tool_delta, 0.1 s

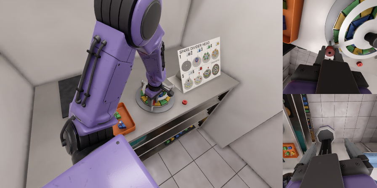R 371 245 -4, 0 100 0, 62 0 -79, 94. L 65 534 418, 0 100 0, 72 0 69, 30. Base. Head 52 48. Camera 629, 0 74 67, 100 0 0

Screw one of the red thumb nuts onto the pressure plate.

R500499500500500500500 L501500500499500574470 B500500500
